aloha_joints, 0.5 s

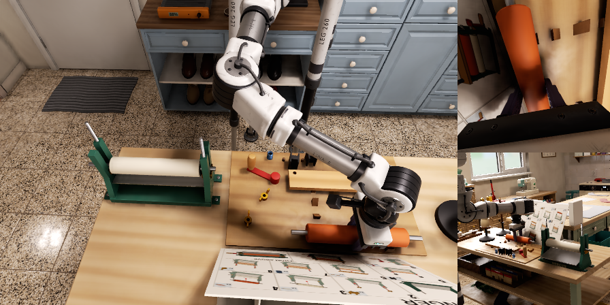R joints 0 85 -99 79 86 -80 151, 690 382 32, 0 0 -100, -94 -33 0, 44. Torso joints 661. Base. Camera 1031 214 707, -55 -25 -80, -38 92 -2
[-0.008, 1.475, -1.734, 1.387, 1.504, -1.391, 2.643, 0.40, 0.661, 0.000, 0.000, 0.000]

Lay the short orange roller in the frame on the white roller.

[0.149, 1.608, -1.622, 1.561, 1.607, -1.516, 2.644, 0.31, 0.662, 0.000, 0.000, 0.000]
